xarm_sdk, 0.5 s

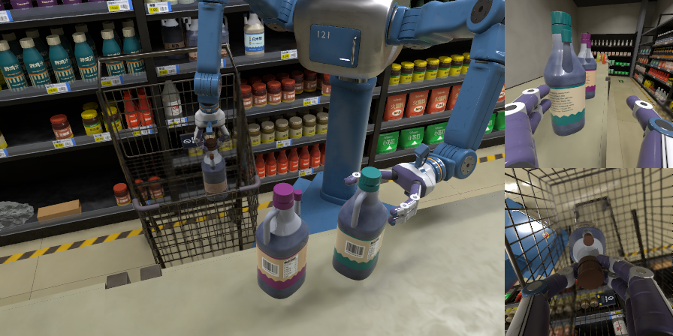R 464 -290 807, -9 -11 -99, 58 -81 4, 17, tips 0 -18 144, 12 18 146, -12 16 145. L 697 278 981, 84 -54 -3, -54 -84 -3, 112, tips 0 65 146, 12 -64 146, -12 -64 147. Camera 1337 375 1499, -70 -41 -59, -49 87 -3
right.set_servo_cartesian([464.0, -290.0, 806.8, 177.6, 8.1, 35.1])
right.set_gripper_position(116)
right.move_thumb(0.0, -17.6, 143.9)
right.move_index(11.5, 17.5, 145.8)
right.move_middle(-11.5, 15.7, 145.3)
left.set_servo_cartesian([697.3, 278.2, 980.7, -139.6, -87.8, -72.9])
left.set_gripper_position(754)
left.move_thumb(0.0, 64.9, 145.6)
left.move_index(11.5, -64.1, 146.5)
left.move_middle(-11.5, -64.2, 146.8)

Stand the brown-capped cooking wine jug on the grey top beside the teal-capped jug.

right.set_servo_cartesian([497.9, -266.8, 889.5, 173.1, 7.2, 20.2])
right.set_gripper_position(14)
right.move_thumb(0.0, 16.3, 123.9)
right.move_index(11.5, -10.7, 131.9)
right.move_middle(-11.5, -10.5, 132.3)
left.set_servo_cartesian([659.8, 206.1, 967.8, -126.5, -86.2, -101.9])
left.set_gripper_position(752)
left.move_thumb(0.0, 64.7, 145.6)
left.move_index(11.5, -63.9, 146.6)
left.move_middle(-11.5, -63.9, 146.9)
